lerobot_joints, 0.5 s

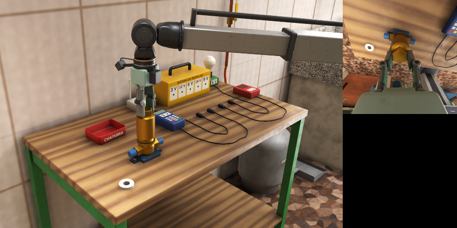R joints -49 94 278 277 0 -94 -144, 713 766 165, 0 0 -100, 23 -97 0, 35. Torso joints 585. Camera -34 1407 602, 64 -64 -42, -70 -71 2
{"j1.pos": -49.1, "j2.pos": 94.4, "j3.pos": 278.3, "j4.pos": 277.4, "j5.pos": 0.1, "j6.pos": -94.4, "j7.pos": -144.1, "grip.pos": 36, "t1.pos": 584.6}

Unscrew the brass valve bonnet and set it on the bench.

{"j1.pos": -49.2, "j2.pos": 98.2, "j3.pos": 266.8, "j4.pos": 265.9, "j5.pos": 0.1, "j6.pos": -98.2, "j7.pos": -147.5, "grip.pos": 26, "t1.pos": 584.7}
